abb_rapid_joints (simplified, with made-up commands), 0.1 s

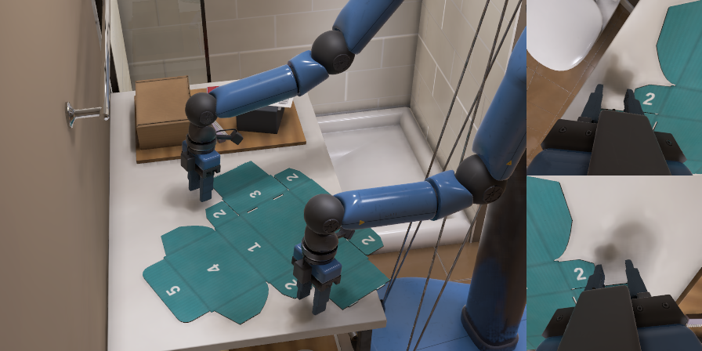R joints -2 34 49 2 -76 -17, 650 -186 879, 12 4 -99, 32 -95 0, 40. L joints -1 8 88 -2 -90 19, 513 217 879, 11 4 -99, 32 -95 0, 40. Torso joints 792. Base. Camera 867 1162 2057, -20 -74 -64, -96 29 -3
T_ROB_R: MoveAbsJ [-2.2,34.0,49.0,2.2,-76.2,-16.9], v10, fine, tool0;
T_ROB_R: g_MoveTo 40.0;
T_ROB_L: MoveAbsJ [-1.2,8.2,88.2,-2.5,-89.8,19.4], v10, fine, tool0;
T_ROB_L: g_MoveTo 40.1;
Set_torso [791.7];
Set_base [0.0,0.0,0.0];

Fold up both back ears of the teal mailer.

T_ROB_R: MoveAbsJ [-2.2,34.2,48.2,2.2,-75.6,-16.7], v40, fine, tool0;
T_ROB_L: MoveAbsJ [-1.2,8.4,87.5,-2.4,-89.3,19.5], v30, fine, tool0;
